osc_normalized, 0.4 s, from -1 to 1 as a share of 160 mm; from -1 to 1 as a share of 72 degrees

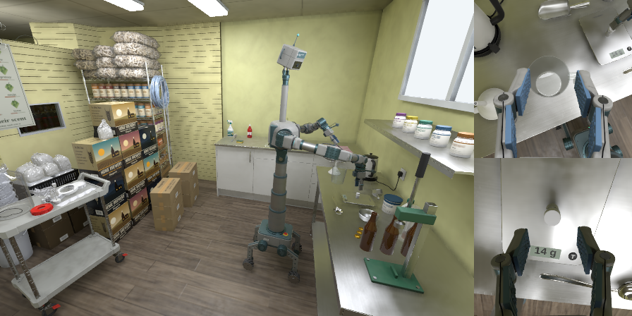R 605 -105 119, 11 2 -99, 24 -97 1, 52. L 442 200 372, 66 -25 -71, -35 -94 0, 49. Base. Camera 193 -1739 856, -31 89 -34, 95 33 0

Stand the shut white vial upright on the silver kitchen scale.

[-0.118, -0.027, 0.286, 0.048, -0.192, -0.001, -0.22, 0.000, 0.000, 0.000, 0.000, 0.000, 0.000, -0.02, 0.000, 0.000, 0.000]
